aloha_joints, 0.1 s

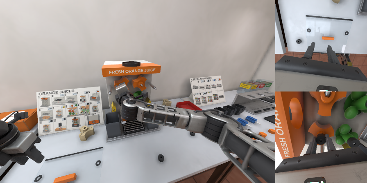R joints 74 16 -80 97 -12 -69 -29, 609 31 344, 98 17 0, 6 -35 -93, 29. L joints 102 85 -100 127 86 -84 -138, 354 341 192, 15 0 -99, 0 -100 0, 42. Torso joints 395. Base. Camera 132 -8 541, 90 -8 -42, -9 -100 0
[1.777, 1.490, -1.746, 2.215, 1.506, -1.472, -2.412, 0.38, 1.290, 0.273, -1.389, 1.698, -0.206, -1.212, -0.505, 0.26, 0.395, 0.000, 0.000, 0.000]

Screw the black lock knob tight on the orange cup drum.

[1.775, 1.488, -1.747, 2.217, 1.503, -1.469, -2.408, 0.38, 1.156, 0.239, -1.227, 1.701, -0.266, -1.189, -0.167, 0.00, 0.397, 0.000, 0.000, 0.000]
